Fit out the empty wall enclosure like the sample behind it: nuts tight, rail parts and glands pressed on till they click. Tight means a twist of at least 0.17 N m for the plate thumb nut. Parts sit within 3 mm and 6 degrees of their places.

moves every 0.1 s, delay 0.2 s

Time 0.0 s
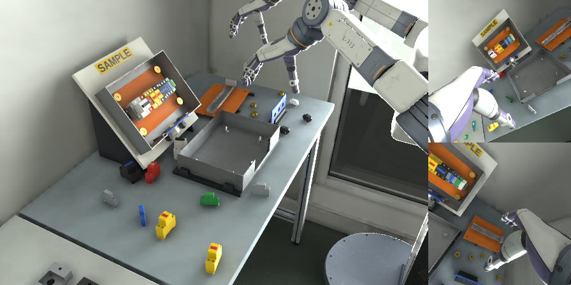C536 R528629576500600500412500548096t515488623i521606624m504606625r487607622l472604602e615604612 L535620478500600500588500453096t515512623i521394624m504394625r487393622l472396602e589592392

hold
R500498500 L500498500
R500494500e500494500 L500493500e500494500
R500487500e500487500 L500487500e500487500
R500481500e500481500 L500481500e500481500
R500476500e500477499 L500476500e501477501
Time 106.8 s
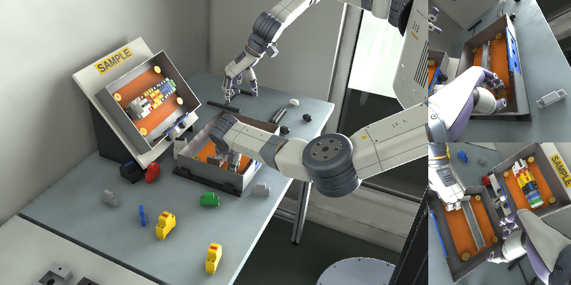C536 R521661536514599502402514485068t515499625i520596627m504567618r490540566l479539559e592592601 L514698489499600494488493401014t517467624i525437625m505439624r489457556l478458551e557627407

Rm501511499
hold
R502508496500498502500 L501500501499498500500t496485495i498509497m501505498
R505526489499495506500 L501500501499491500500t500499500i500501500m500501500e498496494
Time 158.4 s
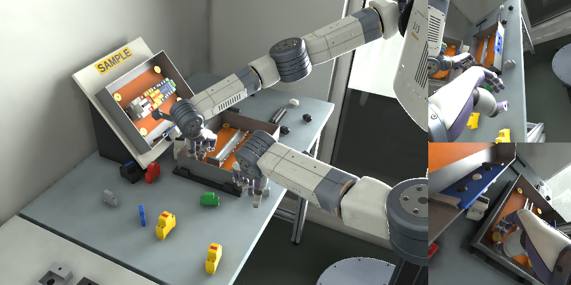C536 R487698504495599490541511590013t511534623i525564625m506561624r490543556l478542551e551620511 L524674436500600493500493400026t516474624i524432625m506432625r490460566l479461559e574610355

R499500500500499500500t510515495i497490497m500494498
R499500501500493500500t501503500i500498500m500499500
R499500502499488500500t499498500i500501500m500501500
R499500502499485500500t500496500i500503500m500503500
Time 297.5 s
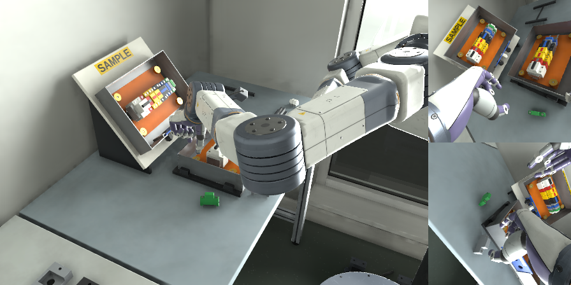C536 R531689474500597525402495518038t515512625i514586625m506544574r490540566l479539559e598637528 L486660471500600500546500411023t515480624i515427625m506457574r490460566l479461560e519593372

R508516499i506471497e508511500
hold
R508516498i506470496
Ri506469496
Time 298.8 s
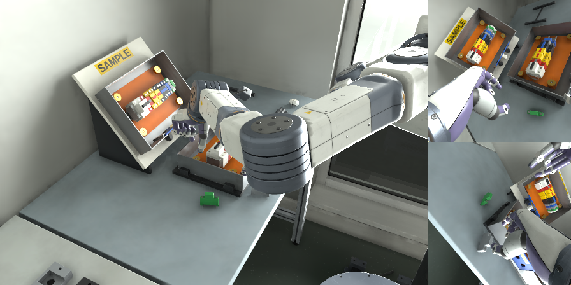C536 R533690472495597525402490518026t515528625i511595623m506544574r490540566l479539559e604645526 L488659471499600501546501411023t515480624i515427625m506457574r490460566l479461560e519593372

Rt500492500i504487503
Rt500490500i503485501r500500501 L495503500
Rt500490501i503490501
Rt500493500i503491501
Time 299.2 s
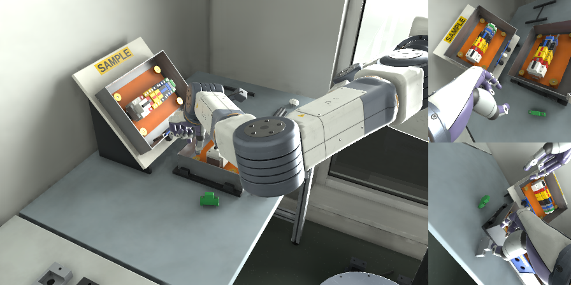C536 R530689472492596527403486519026t515524624i512586625m506544574r490540565l479539559e604646526 L486661471500600500546500411023t515480624i515427625m506457574r490460566l479461560e519593372

R503503500t500502500i503495501
R504497500t500509498i503489500m500500498r500500498l500500499e506506499
R506494501498496496500t501514498i504483500m500500497r500500497l500500497e509508503
R509495503496490494500t501513497i503480499m500500497r500500497e510504514
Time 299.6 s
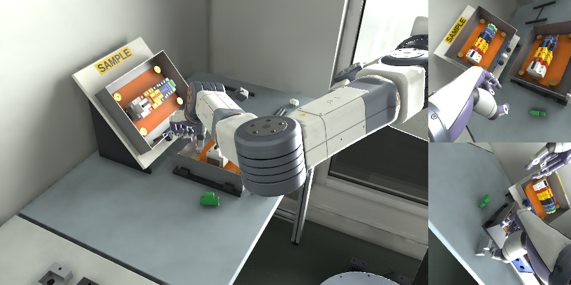C536 R531689472494596526402489519033t515519624i513589625m506544574r490540566l479539559e604645526 L486660471500600501546500411023t515480624i515427625m506457574r490460566l479461560e519593372

R510496504495488494500m500500497r500500497l501500497
R505498505497493497500t500505499i501488498m500500497r500500497
Rt499488503i499503501m500500504r500500502l500500502
Rr500500502
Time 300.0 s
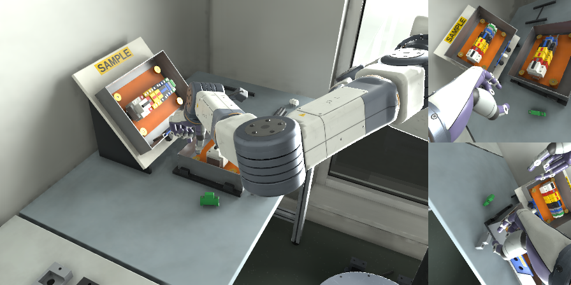C536 R535687473498598521400496508009t516533621i516570624m506544570r490540562l479539556e607647529 L486660471500600501546501411023t515480624i515427625m506457574r490460566l479461560e519593372

R499501501m500499503
Rm500500501r500500502l500500502
hold
hold
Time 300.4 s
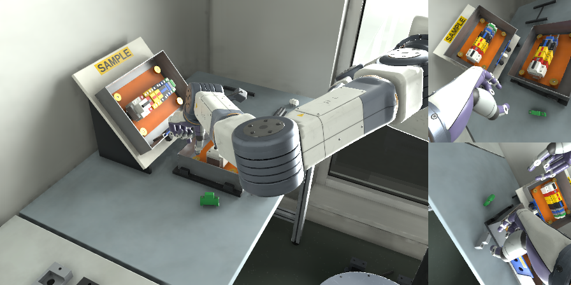C536 R534687474498598520400497507022t515521624i515573625m506543574r491540564l479539558e607647531 L486660471500600501546500411023t515480624i515427625m506457574r490460566l479461560e519593372

hold
R500502500
hold
hold
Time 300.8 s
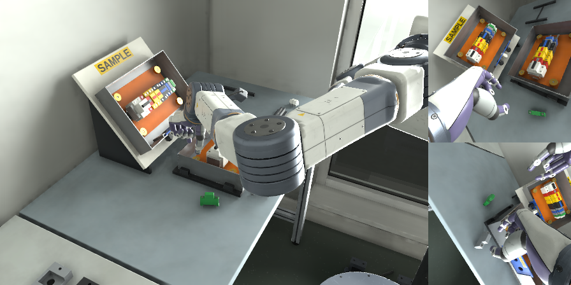C536 R534687474498598520400497507023t515520625i515574625m506543574r491540566l479539560e608647531 L486660471500600501546500411023t515480624i515427625m506457574r490460566l479461560e519593372

hold
hold
R498509500501500502500
R497517500501501503500e508510494
R498520500e513516490
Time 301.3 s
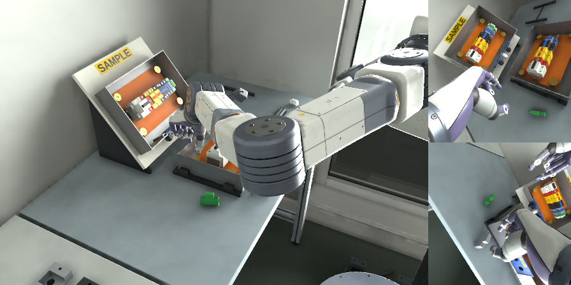C536 R534688474498598521400496507023t515520625i515574625m506543574r491540566l479539560e608647531 L486660471500600501546500411023t515480624i515427625m506457574r490460566l479461560e519593372

R499519500500500501500
R500516500
R500511500
R500506500
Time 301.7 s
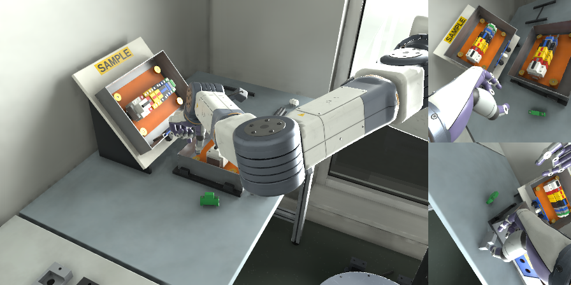C536 R533695474496598521400494508023t515520625i515574625m506543574r491540566l479539560e611652528 L486660471500600501546500411023t515480624i515427625m506457574r490460566l479461560e519593372

R500502500
hold
hold
Rt500507500i500494500
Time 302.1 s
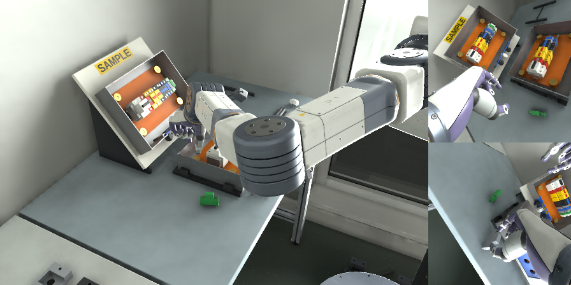C536 R533698474495598521400494507023t515521624i515574625m506543574r491540566l479539560e612652527 L486660471500600501546500411023t515480624i515427625m506457574r490460566l479461560e519593372

Rt500513500i500488500
Ri500488500
Rt501503499i500496499
Rt502508497i502492497m500500497r500501498l500500498
Rt502513495i502487495r500500497
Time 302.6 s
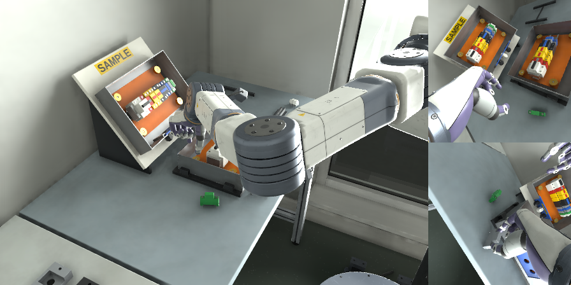C536 R533698474495598521400494507015t514527625i515569627m506543574r491540566l479539560e612652527 L486660471500600501546500411023t515480624i515427625m506457574r490460566l479461560e519593372

Ri502488496m500500497l501500497
Rt502516496i501486497m500500497r500500497
Rm500500497l501501498
Rm500500497r499500497l500500498
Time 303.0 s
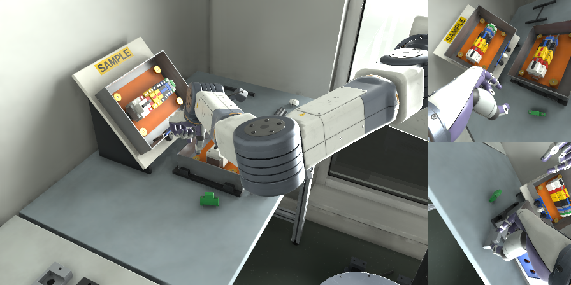C536 R533698474496598521400494507015t514526624i515568625m506543570r491540562l479539556e612652527 L486660471500600501546500411023t515480624i515427625m506457574r490460566l479461560e519593372

R500498500
R500482500500502500500m500500497r500500497l500500498
R499464501500504501500
R498453506500505501500t501513497i502486496m500500497r500501498l500501498
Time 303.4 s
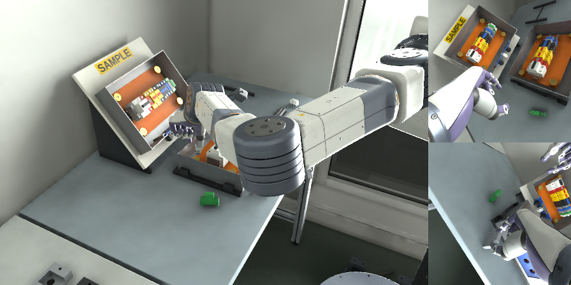C536 R533695474496598522401494509010t515529624i515565625m506543567r490540559l479540554e612652527 L486660471500600501546500411023t515480624i515427625m506457574r490460566l479461560e519593372

R497452514500505500500m500501498l500501498e486483510
R494459528500506499500m500501498r500501499e483472525
R491470541500506499500i502487496m500501499r500501499l500501499e486465537
R489482550500507500500e493466542
